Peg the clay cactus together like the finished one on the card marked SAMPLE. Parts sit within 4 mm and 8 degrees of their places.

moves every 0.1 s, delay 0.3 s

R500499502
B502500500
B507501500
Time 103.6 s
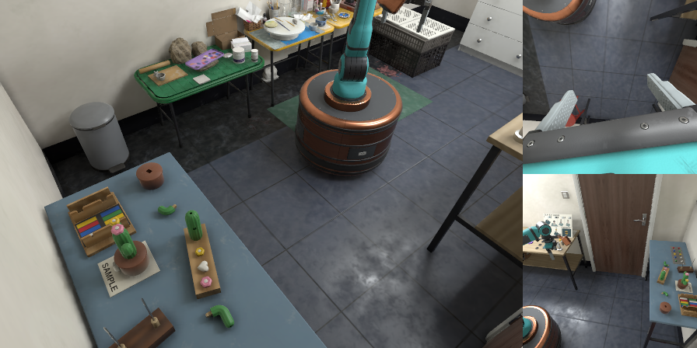C546 R615625540500600500581500442110

R499500501 B514502500
B522503500
B530504500
B537505500
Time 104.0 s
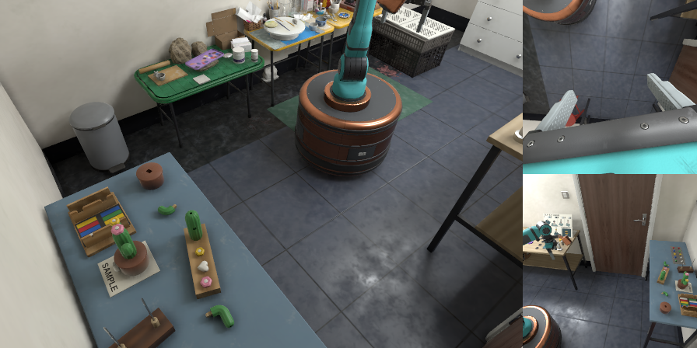C546 R614625538500600500581500442110

B543506499
B548507499
B553507500
B559508500
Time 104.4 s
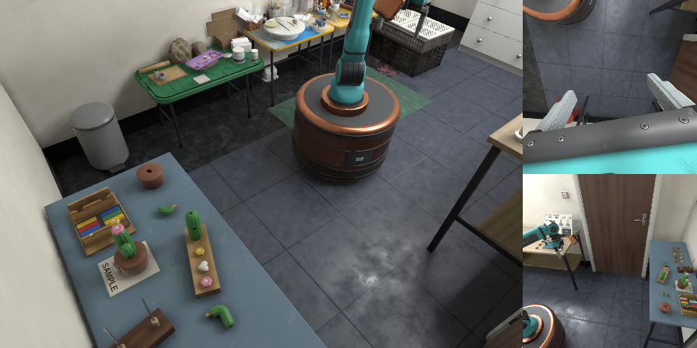C546 R607625524500600500581500442110

B563508499
B567509499
B569509500
B572510500
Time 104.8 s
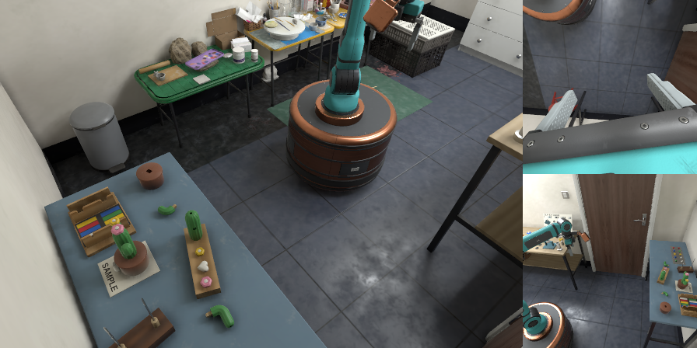C546 R595625503500600500581500442110

B573510499
B574510499
B573510499
B573510500
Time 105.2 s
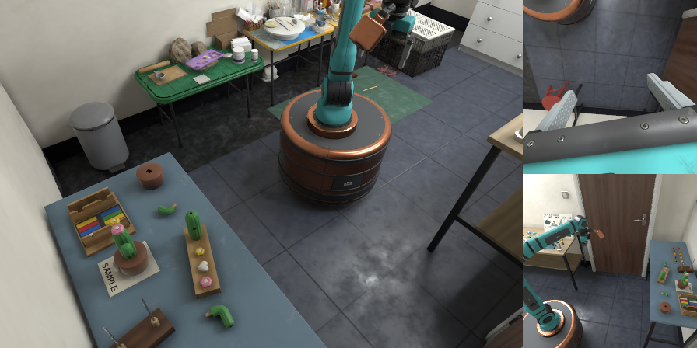C546 R579625474500600500581500442110

B571510500
B569510499
B566509499
B562508500
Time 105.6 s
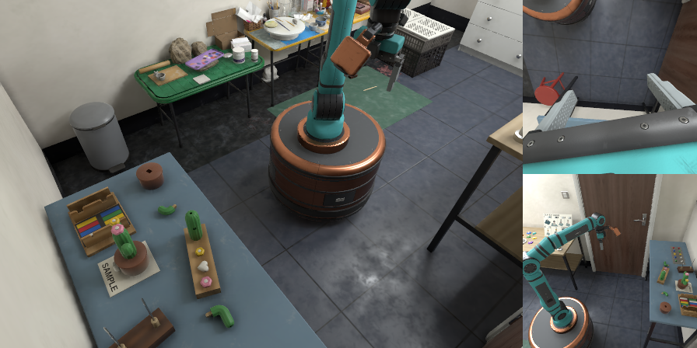C546 R566626449500600500581500442110

B557508500
B552507499
B546506499
B540505500
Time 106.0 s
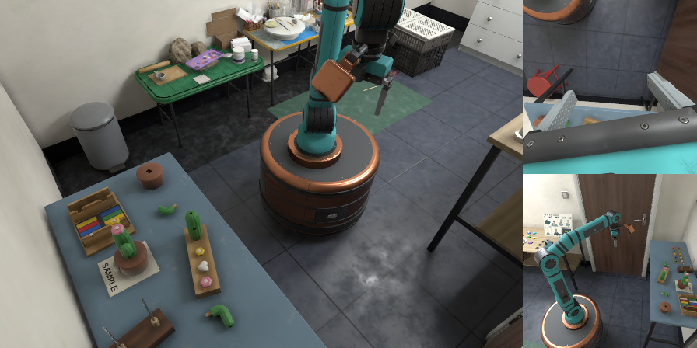C546 R553626425500600500581500441110

B534505500
B527504500
B520503500
B512502500
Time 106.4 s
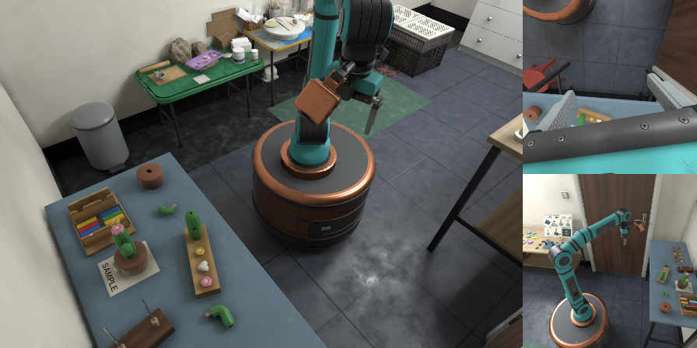C546 R544626408500600500581500441110

hold
hold
hold
hold
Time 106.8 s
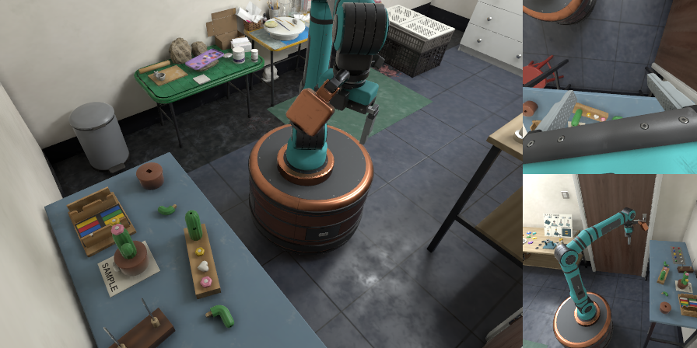C546 R542626404500600500581500441110

hold
R492500502499498500460
R483502503498495500460
R465508504496490499460
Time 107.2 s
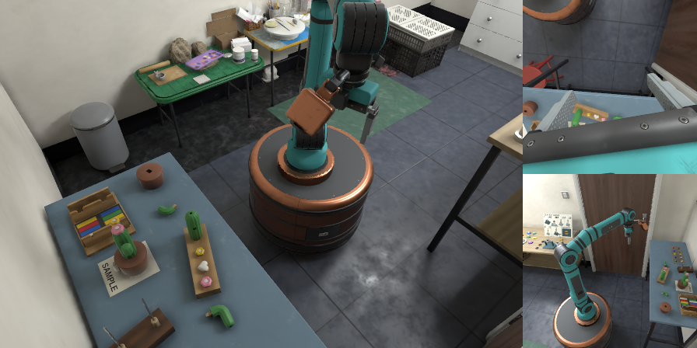C546 R542626404500600500581500441110

R450514504494485499460
R438519505493482499471
R433523506493481499500
R432525506493481499500
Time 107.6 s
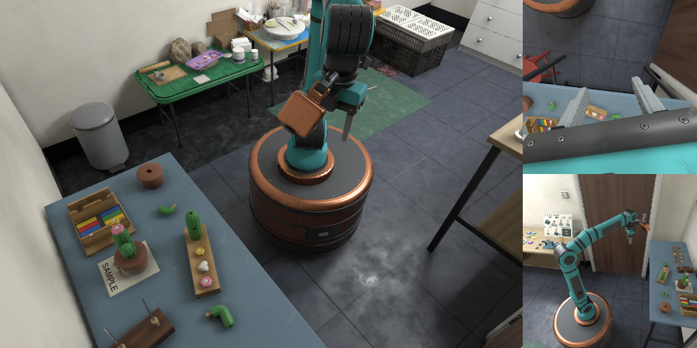C546 R532628405501600497587497450046

R432526506493481500500
R432527506492482500500
R433528506492482500500
R433530506492481499500
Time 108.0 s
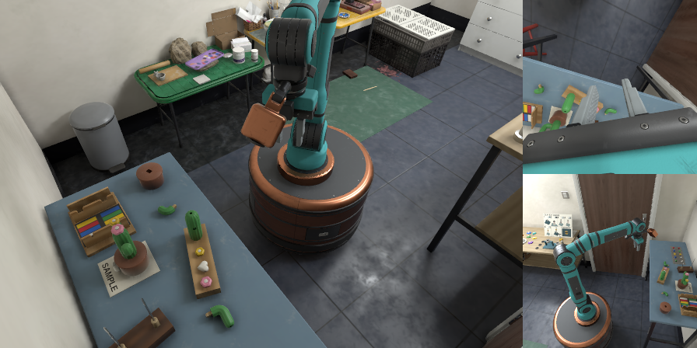C546 R509637406505599489596492472037

R434531505492480499500
R435532505492480499500
R436533505492480500500
R438535506492479500500
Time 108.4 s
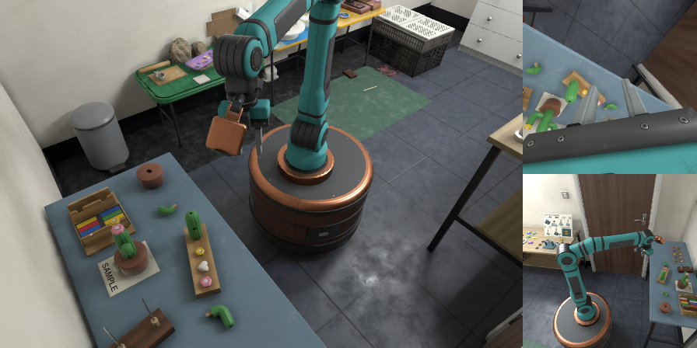C546 R483649407511597480599489498037

R438537505492478500500
R440539505492477499500
R441541505491476499500
R444543505491475499500
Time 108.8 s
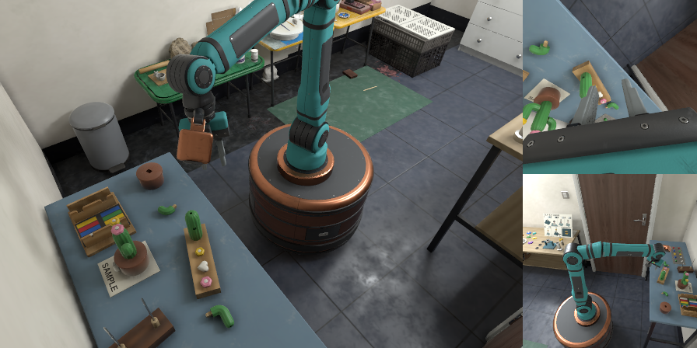C546 R464660408517595475597489522037

R446546505490473499500
R449548504489472499500
R453550504489471499500
R461546504490472499500
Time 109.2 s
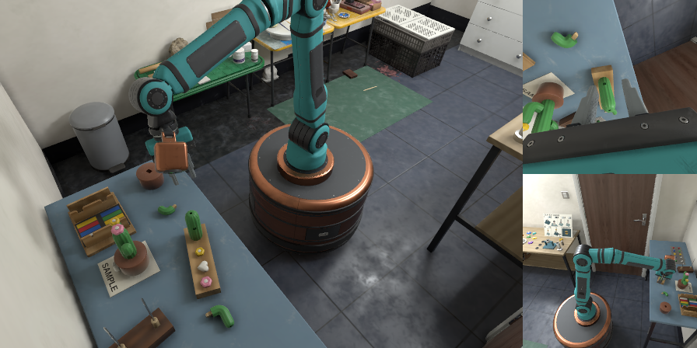C546 R444675410527592471586491551037

R470540503491475499500
R480528502494483499500
R489518501
hold
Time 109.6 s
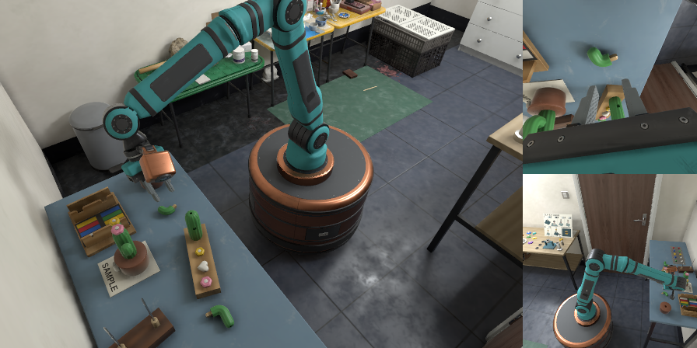C546 R429692410538588471564498577037

hold
hold
R501499501
hold
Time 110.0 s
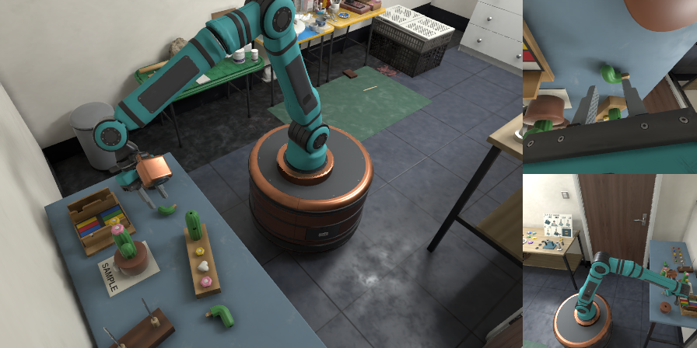C546 R425697411541587471558499581037

hold
hold
R502498500
R502497500
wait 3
R501507500
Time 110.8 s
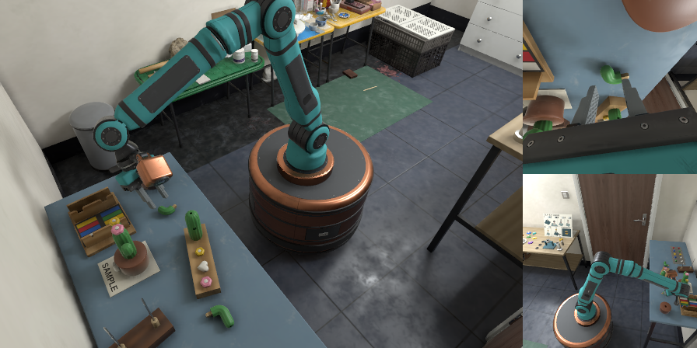C546 R426696411541587471558499581037

R501515499499501500500
R501522499
R501522500
R501516500
R501509500
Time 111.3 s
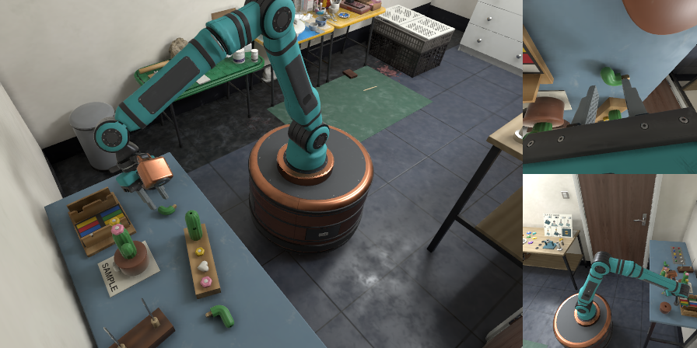C546 R426700410541586471559500581037

hold
R501501500500500501463
hold
hold
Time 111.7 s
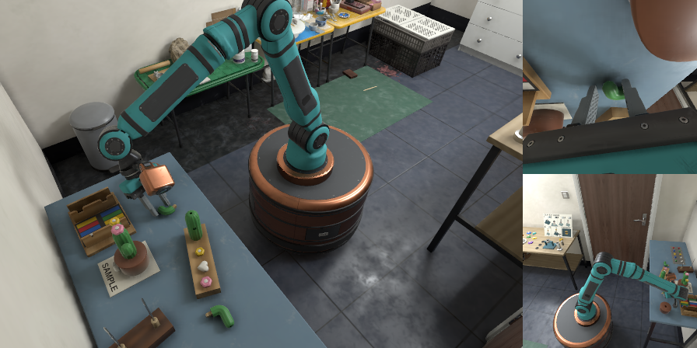C546 R426705410541586470559500581037

hold
R501498500
R501493500
R501486499501500501500
R503478493505497507500
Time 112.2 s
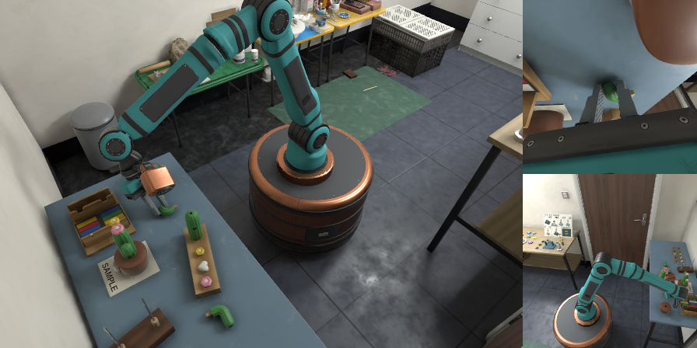C546 R426706410540586470559500581022

R504474484509494515500
R508472467514490526500
R511473454517486534500
R515473443517484540500
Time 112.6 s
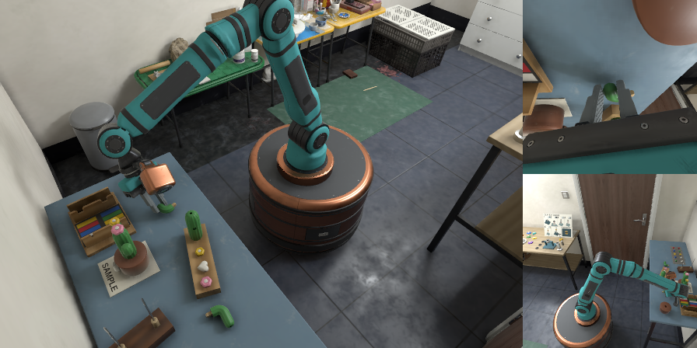C546 R426699407532592478555501583022

R518473439515483542500
R523473439512482543500
R527474441510480543500
R533477447508478543500
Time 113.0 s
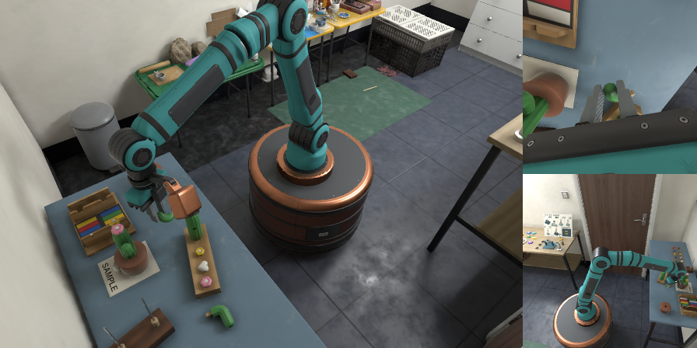C546 R430691391495600498540504592022

R538481453506476542500
R544486463504474541500
R547490474504472538500
R544494491503472533500
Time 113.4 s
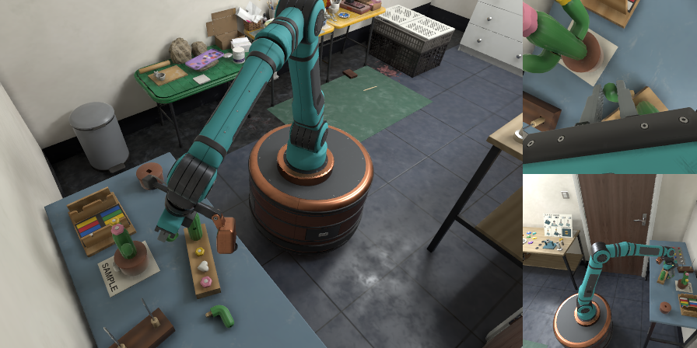C546 R441684372446584500512508599022

R536496506503475526500
R521498514502484516500
R509499514
R501500510
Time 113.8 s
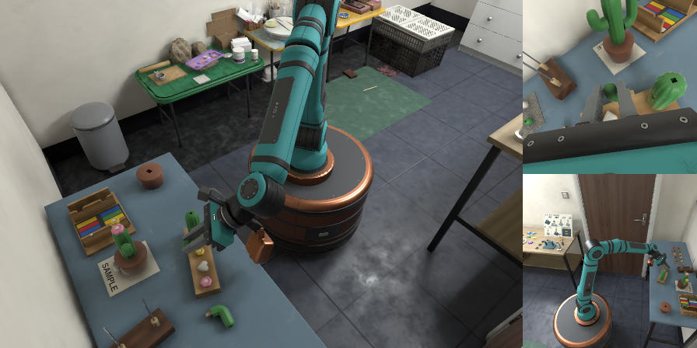C546 R457681367418553478475501597022

hold
hold
hold
hold
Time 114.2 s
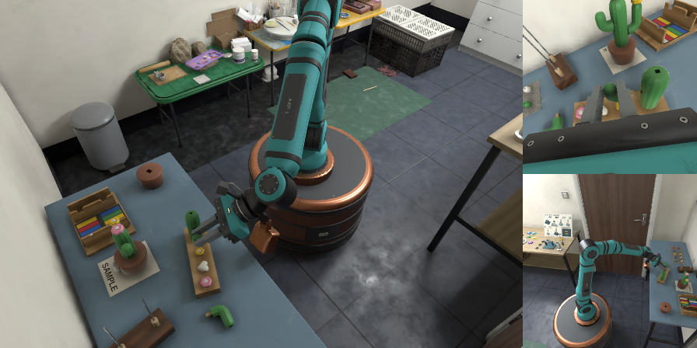C546 R458681370417550475471500596022

hold
hold
R499499502
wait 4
R499497503503501501500
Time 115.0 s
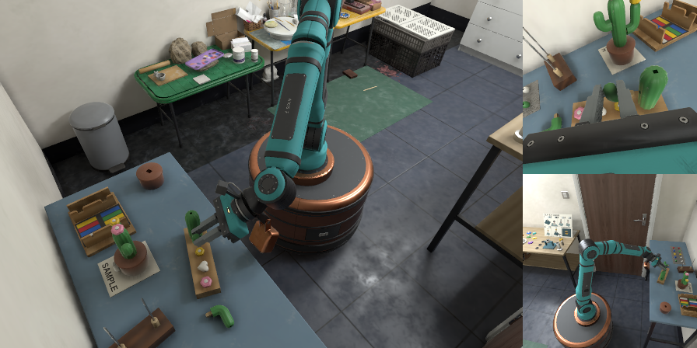C546 R458681370417550476471500596022

R499496505505501501500
R499496506505501501500
R499497506
R498498506
R498499505
R498499505
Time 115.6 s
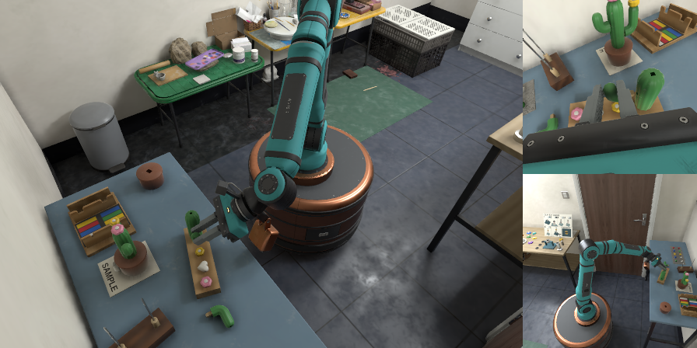C546 R458681371416551479472495596022

R499499505
R499499507
R499499508
R498499508
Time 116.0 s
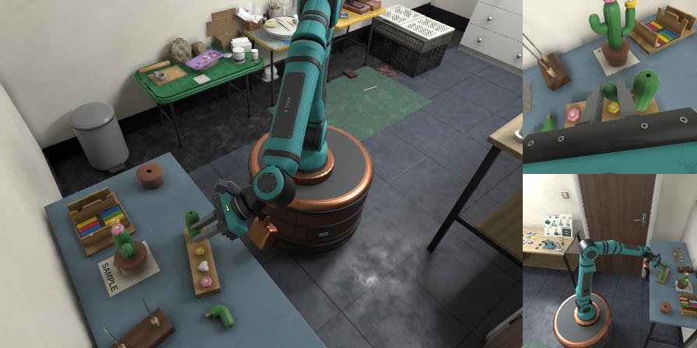C546 R457681372416551479472494596022

R498498506
R499498504
hold
hold
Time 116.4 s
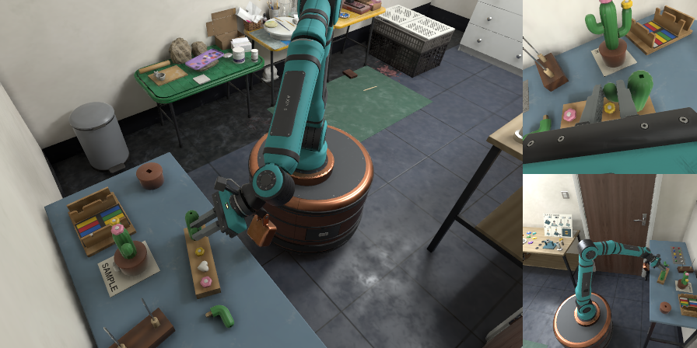C546 R456681375416551479472494596022

R500499501500500500510
R500499501500500500505
hold
hold
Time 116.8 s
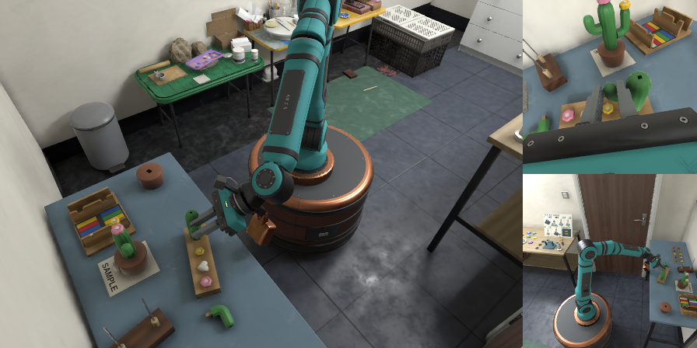C546 R456681375416551479472494596022

R501498502
R504494502
R507490502500501500500
R511485502498505495500
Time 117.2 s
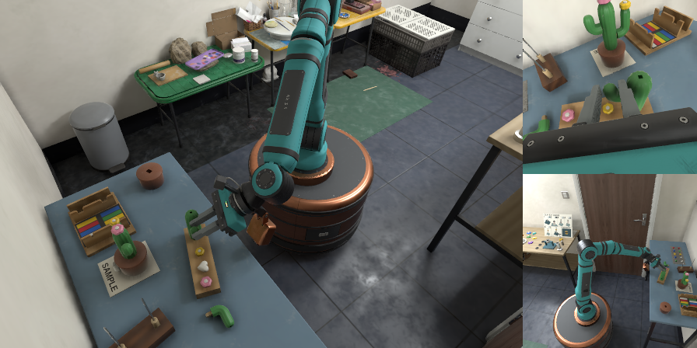C546 R456681375416551479472494596027

R514484501496510490500
R513487499494518481500
R512493494492525474500
R509500487490529469500
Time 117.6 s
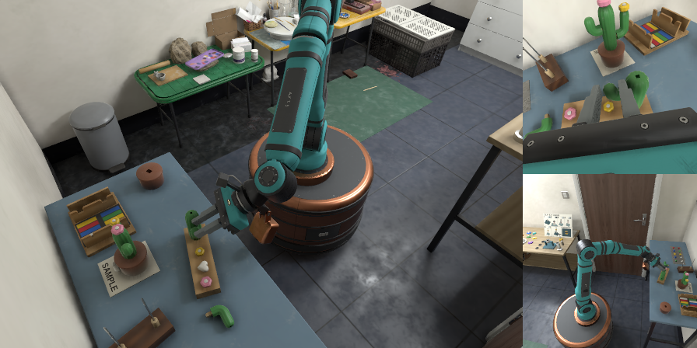C546 R459678375417553481475496597027

R508505481490531467500
R505510474490531467500
R503515468490531467510
R501521462489531467500
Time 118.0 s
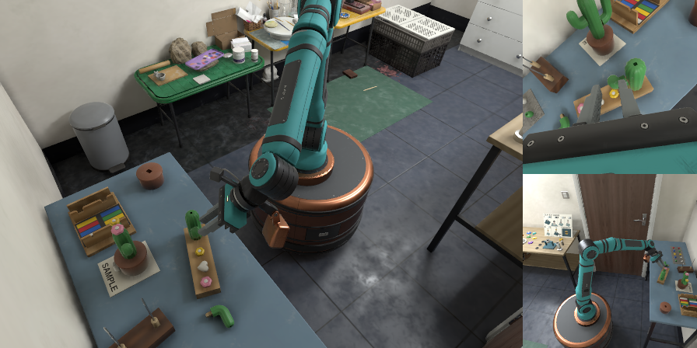C546 R463676373434575497505509600027

R500526460489530468500
R499530463490527471500
R499531470492523475500
R499525482494516482500
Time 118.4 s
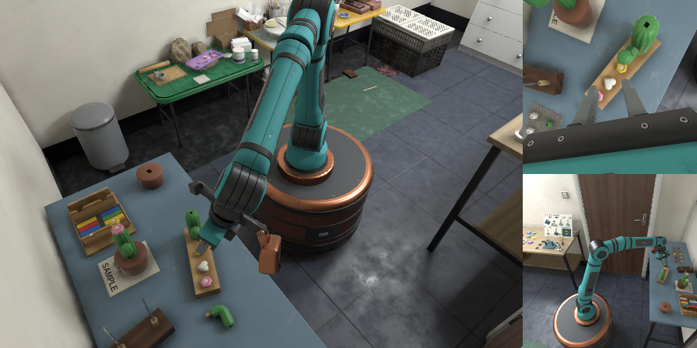C546 R465682361469595505545510589037

R499517491496510489500
hold
hold
R500500501500501500500
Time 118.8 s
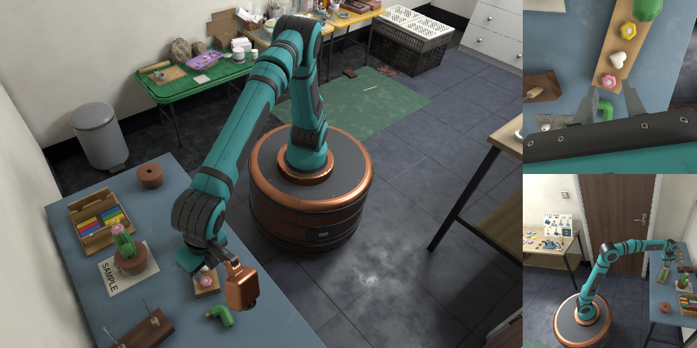C546 R465692351497600501568501574037

hold
hold
R500506501500499500500
R500512501
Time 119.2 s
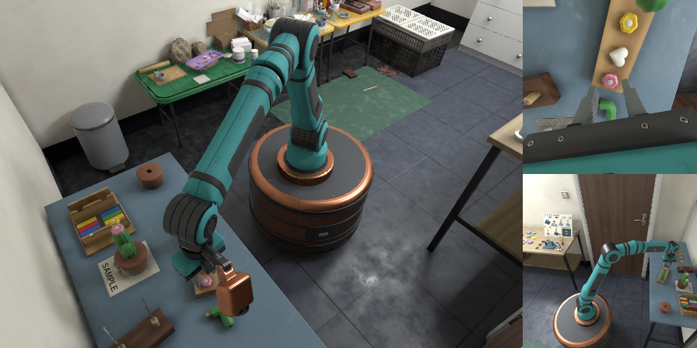C546 R465693351500600500570500572037

R500517501500498500500
R500516501
R500512501
R500507502
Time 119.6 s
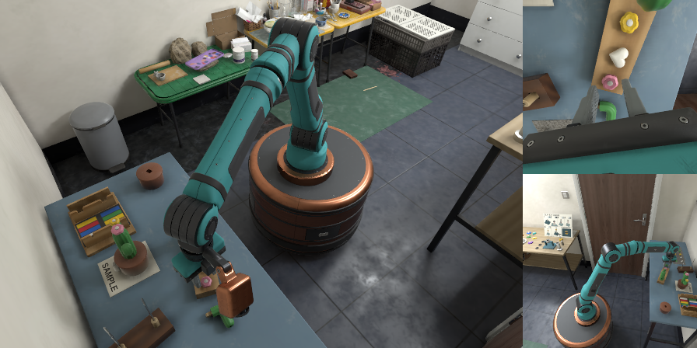C546 R465696351500600501569500572037

hold
hold
hold
R500499501499500499463
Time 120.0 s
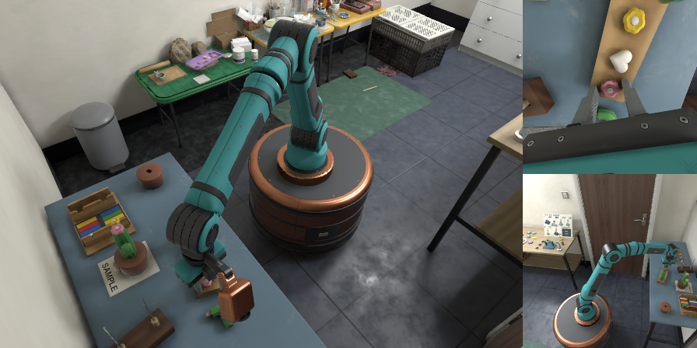C546 R465701351500600501568500573037

hold
hold
R500499501500500500500
R500495501
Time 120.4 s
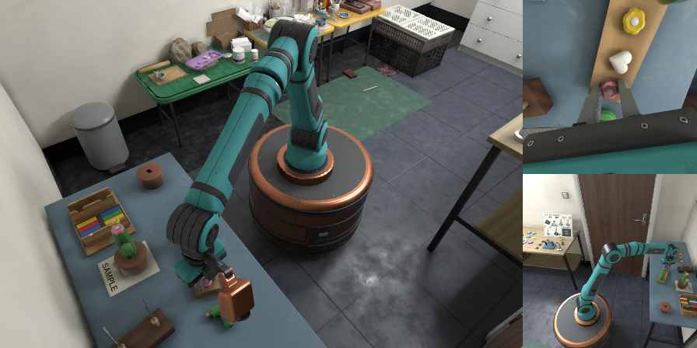C546 R465701351501600500568500573025

R500490501
R500481503
R499473507
R497464516
R494456528
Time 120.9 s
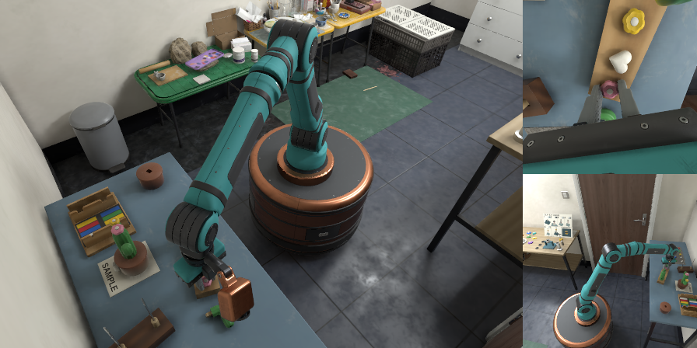C546 R465699351500600500568500573025

R492449538
R490447545
R489449548
R487452551
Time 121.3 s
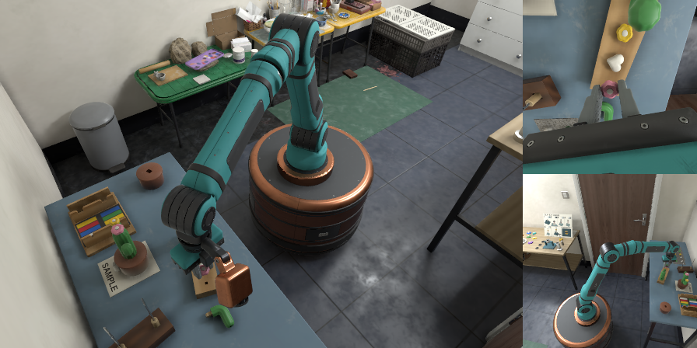C546 R463687357500600500568500573025

R486461550
R485474546
R487489536
R491500523
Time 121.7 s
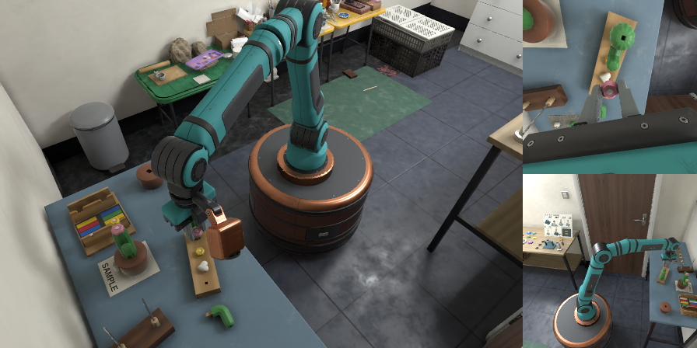C546 R459670373501600500568500573025

R496504512
hold
R500500502
hold
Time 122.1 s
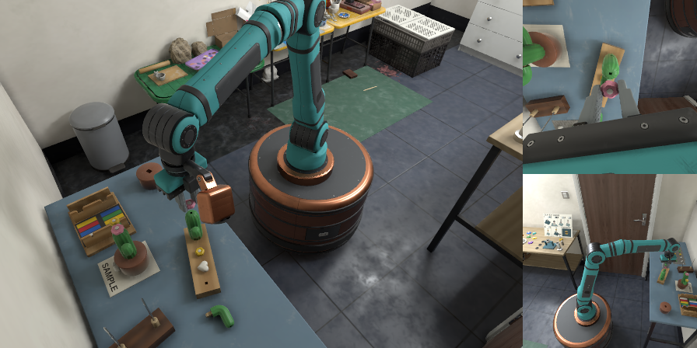C546 R455666384501600500568500573025

hold
hold
hold
R501499500
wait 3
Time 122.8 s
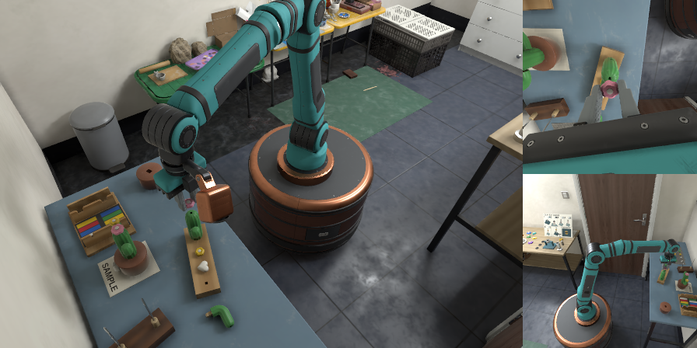C546 R455667385500600500568500573025

R500505502
R500511502500500501500
R500513502
R500510502
R501507502
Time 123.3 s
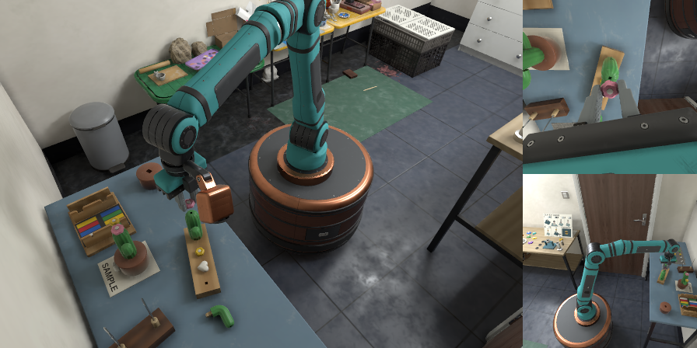C546 R455668385500600500568500573025

R500506501499499500500
R500505501
R500505501
R501505501500500500500
